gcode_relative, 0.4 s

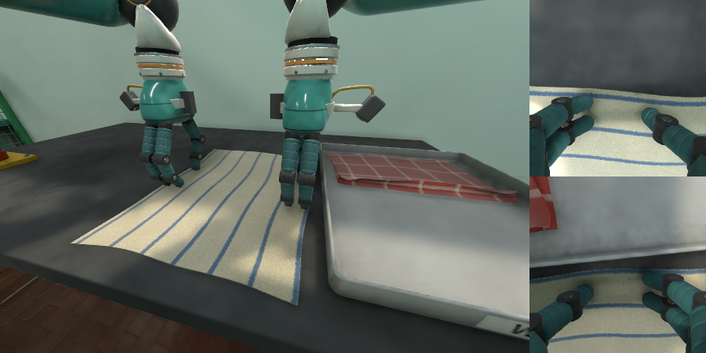R 428 27 17, -1 -2 -100, -100 4 1, 47, tips 0 -32 145, 12 32 147, -12 32 146. L 434 238 17, -2 0 -100, 100 -2 -2, 47, tips 0 32 145, 12 -32 147, -12 -31 146. Base. Head 14 29. Camera 187 22 162, 85 22 -48, 24 -97 0

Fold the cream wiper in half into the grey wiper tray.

T1 G91 G1 X0.0 Y-0.3 Z-2.0 A0.0 B0.0 C0.0 S34.6
T1 M100 (thumb) 0.0 5.1 -0.1
T1 M100 (index) 0.0 -4.5 0.5
T1 M100 (middle) 0.0 -4.5 0.3
T2 G91 G1 X-0.8 Y0.4 Z-1.9 A0.0 B0.0 C0.0 S34.3
T2 M100 (thumb) 0.0 -6.1 -0.5
T2 M100 (index) 0.0 5.4 -0.1
T2 M100 (middle) 0.0 5.8 0.2
